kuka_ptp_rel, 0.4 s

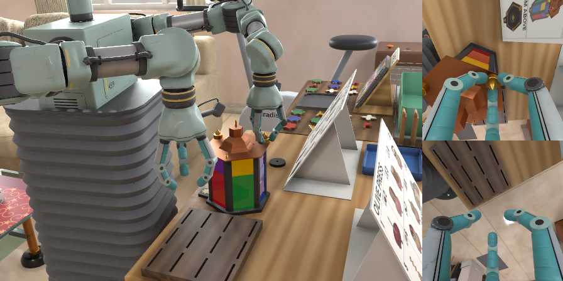R joints 125 67 -120 113 -111 105 -104, 416 -381 1020, 0 0 -100, 39 -92 0, 44, tips 0 -30 147, 26 15 147, -26 15 147. L joints 100 10 -105 85 -107 93 59, 516 2 946, 0 0 -100, 97 25 0, 20, tips 0 18 146, 16 -9 146, -15 -9 146. Torso joints 360. Base. Camera 664 -1076 1412, -25 88 -40, 97 24 -6

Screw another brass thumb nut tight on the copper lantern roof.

R: GRIP(44.5)
L: PTP_REL {A1 2.03, A2 -0.70, A3 -3.26, A4 -0.01, A5 3.59, A6 -3.23, A7 -51.01}
L: GRIP(5.0)
L: SET_thumb({thumb_x 0.0, thumb_y 1.0, thumb_z 0.5})
L: SET_index({index_x 0.7, index_y -0.9, index_z 0.6})
L: SET_middle({middle_x -0.3, middle_y -1.1, middle_z 0.5})
